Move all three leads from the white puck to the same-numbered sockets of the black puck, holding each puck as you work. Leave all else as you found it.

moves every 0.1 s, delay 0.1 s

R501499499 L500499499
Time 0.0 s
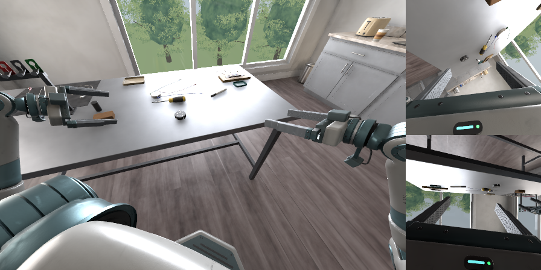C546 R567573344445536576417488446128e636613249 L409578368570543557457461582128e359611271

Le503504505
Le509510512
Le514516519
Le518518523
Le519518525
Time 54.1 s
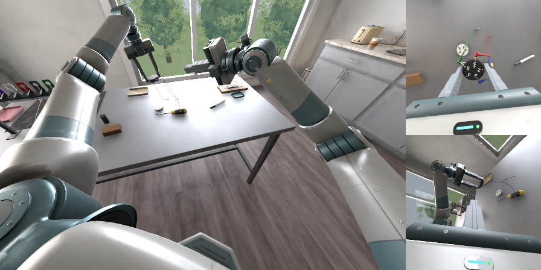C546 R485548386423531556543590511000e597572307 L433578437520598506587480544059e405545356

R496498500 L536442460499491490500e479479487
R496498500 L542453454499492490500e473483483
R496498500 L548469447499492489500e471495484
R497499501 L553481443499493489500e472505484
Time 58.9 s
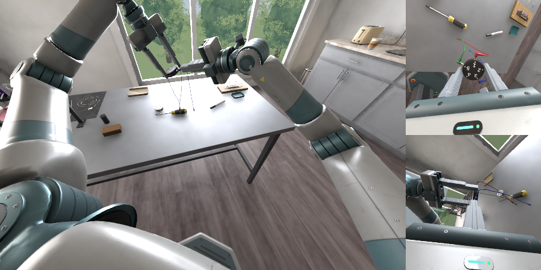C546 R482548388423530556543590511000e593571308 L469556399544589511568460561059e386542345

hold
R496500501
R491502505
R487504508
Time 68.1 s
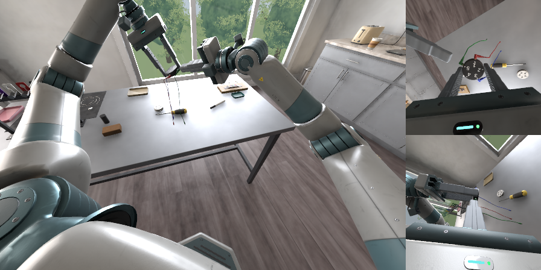C546 R481548388423531556543590511000e593570309 L470556399543589510410544497059e390548348

hold
hold
hold
R501499498
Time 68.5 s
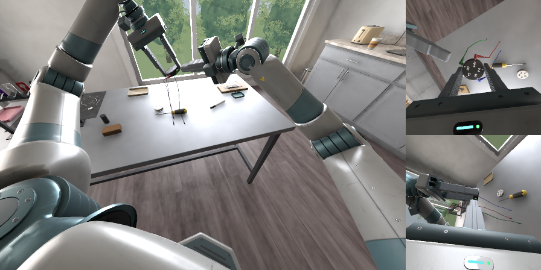C546 R481548388423531556543589511000e594570308 L470556399543589510410544497059e390548348

R502499498 L502498498500499500500
R510497492 L508499497497489501500
R520494485500500500540 L517499497494477502500e512492507
R534492477500500500540 L528499495490462503500e514476507
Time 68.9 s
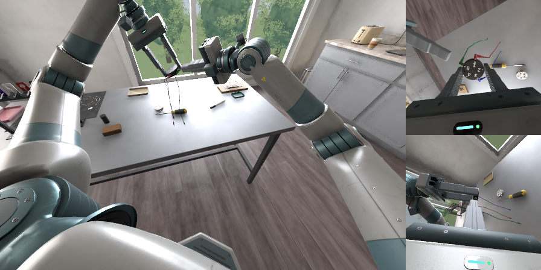C546 R483548387423531556543589511003e595570308 L471556399543590511410544491059e391548348

R546493472500500500531 L536499494489450503500e516461506
R552496469 L539498494489443502500e520460507
R553499468 L540499493491440501500e529467511
R552501468 L539500494493440498500e537477515
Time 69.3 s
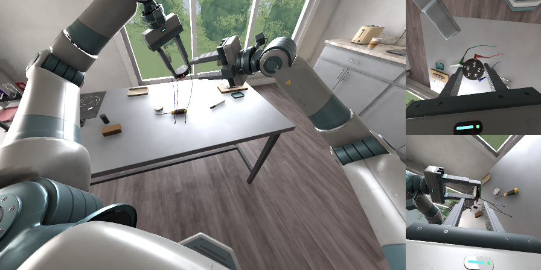C546 R496546379423531556543589511050e606571303 L481556397531593520427537442059e395539351

R552502469 L539502494495440497500e543482517
R553503469 L539505494497440495500e545486517
R555502469 L539509494498439494500e545481514
R555502468 L535520494499441491500e538486511
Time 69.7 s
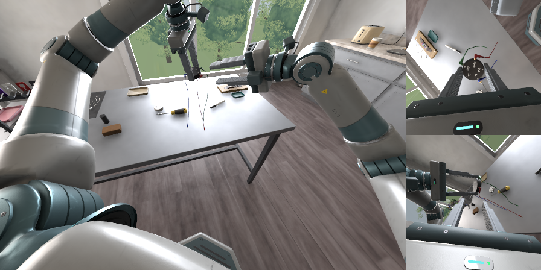C546 R513547369423531556543589510050e620574293 L494557396517594530481533408059e407531355

R554502468 L528535495498445489500e531498510
R548501471 L517552496496452488500e517517509
R539501477 L506565496494459488500e507531508
R525501484 L492573497491470492500e492538504
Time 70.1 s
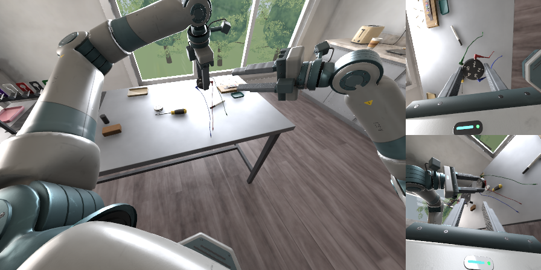C546 R530548360423531556543590511050e633577280 L502569395507594535540529413059e416529359

R513500492 L479574497488480496500
L469573497486490499500
L463571497485495501500
L460571497485498502500
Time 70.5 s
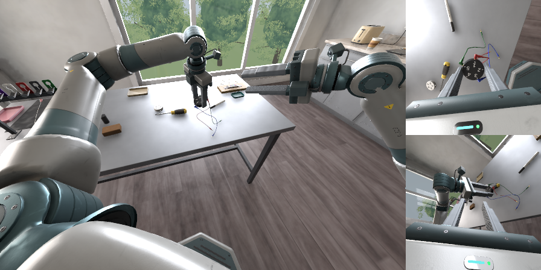C546 R535548357423531556543590510050e638577274 L496593394504597524560517422059e413541359

R500499498 L459570496485500502500e477531492
Re498502501 L460567496486500503500e479529491
L461561497488500502500e481529491
L465551498491500502500e483527491
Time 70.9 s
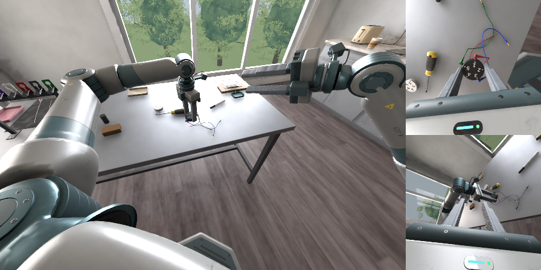C546 R535548357423531556543589510050e638577274 L483616394501600507560505420059e404552356

L468541499494500501500e484522491
L474530500e487517492
L481523500e490510494
L488517499e494508496
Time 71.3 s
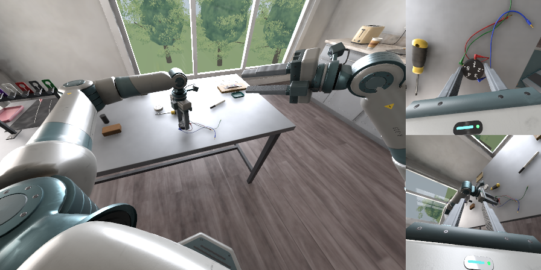C546 R535548357423531556543589510050e638578275 L473629394500600500560500420059e399560353

L494512499
hold
L500502499
hold
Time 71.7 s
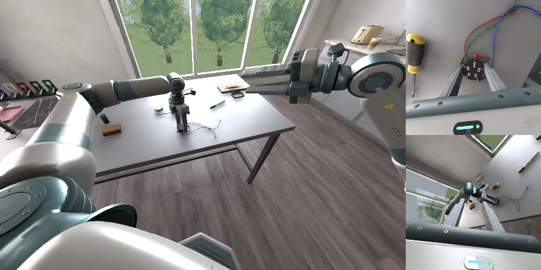C546 R535548357423531556543589510050e638578275 L471633394501600500560500420059e397562352

L500501499
hold
hold
hold
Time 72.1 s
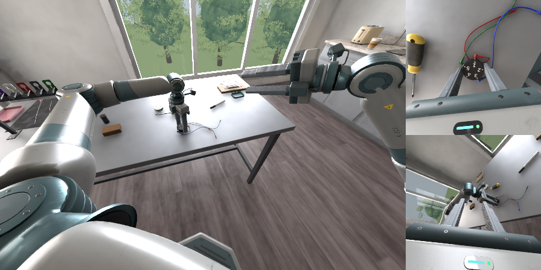C546 R535548357423531556543589510050e638578275 L471633394501600500560500420059e396562352

hold
R500499500
hold
hold
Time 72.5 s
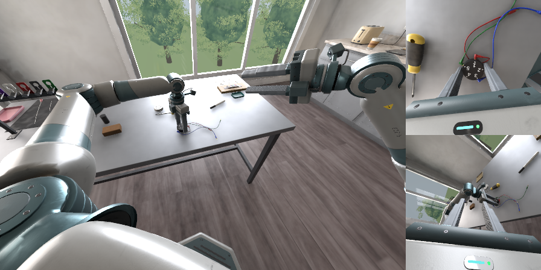C546 R535548357423531556543589510050e638578275 L471633394501600500560500420059e396562352

hold
hold
hold
hold
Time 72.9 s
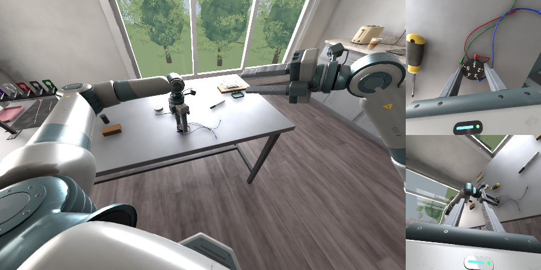C546 R535548357423531556543589510050e638578275 L471633394501600500560500420059e396562352

hold
hold
hold
hold
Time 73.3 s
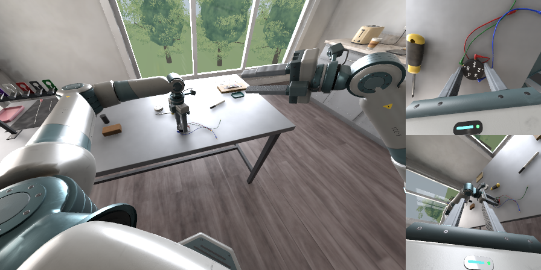C546 R535548357423531556543589510050e638578275 L471633394501600500560500420059e396562352

hold
hold
hold
hold
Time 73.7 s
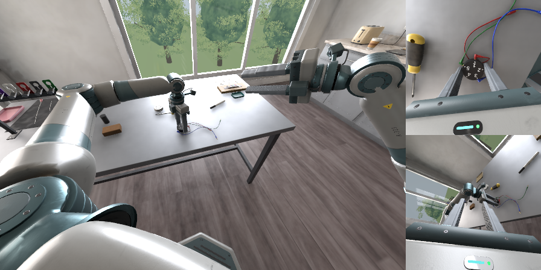C546 R535548357423531556543589510050e638578275 L471633394501600500560500420059e396562352

L500501499500500501510
L500501499500500501508
hold
hold
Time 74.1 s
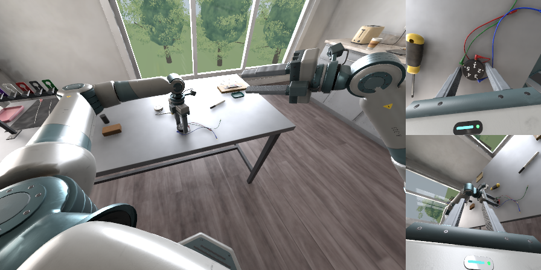C546 R535548357423531556543589510050e638578275 L471634394500600500560500420067e397562352

L501494499
L501485499
L500475500501500500500
L498465504502500500500
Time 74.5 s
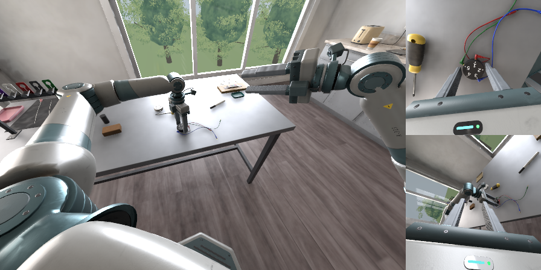C546 R535548357423531556543589510050e638578275 L471632394500600500560500420067e397561352

L494462511505500500540
L488463524510500500540
L482467537515500500540
L477470547519500500522
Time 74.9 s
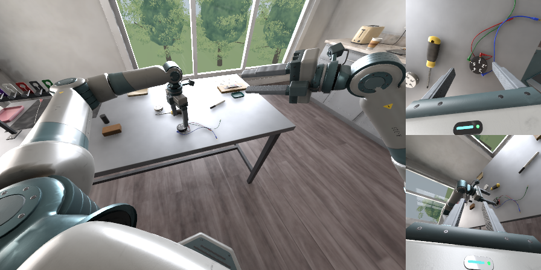C546 R535548357423531556543589510050e638578275 L469621399500600507560505420116e395557352

L475472553521500500500
L474473555522500500500
L475475552521500500500e488492493
L479478543518500500500e491495494
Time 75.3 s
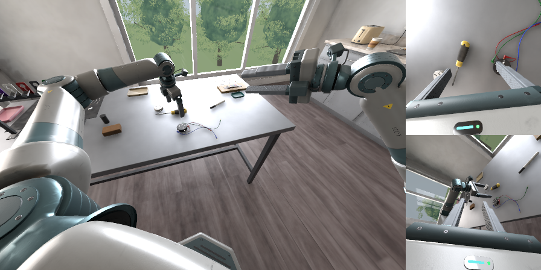C546 R535548357423531556543589510050e638578275 L461612416501596529560522424128e391555349

L485483531514500500500e492496495
L492489517
hold
hold
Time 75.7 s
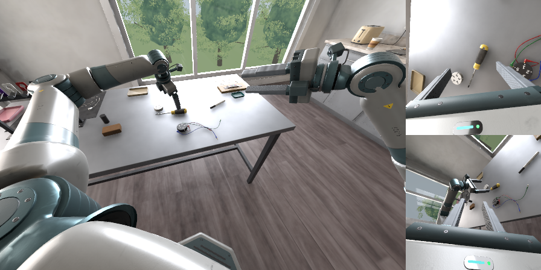C546 R535548357423531556543589510050e638578275 L456607426501591542560533427128e388553347

hold
hold
hold
hold
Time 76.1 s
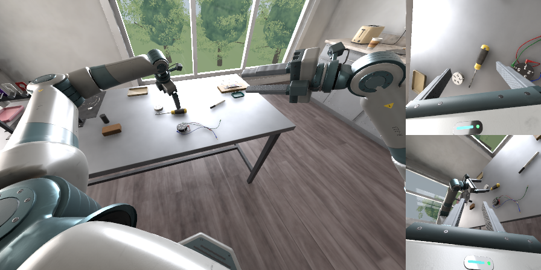C546 R535548357423531556543589510050e638578275 L456607427501591542560533428128e387552347

hold
hold
hold
hold
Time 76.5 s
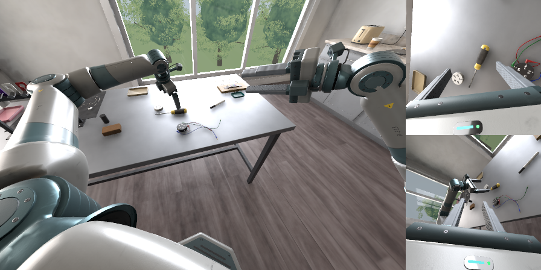C546 R535548357423531556543589510050e638578275 L456607427501591542560533428128e387552347

done
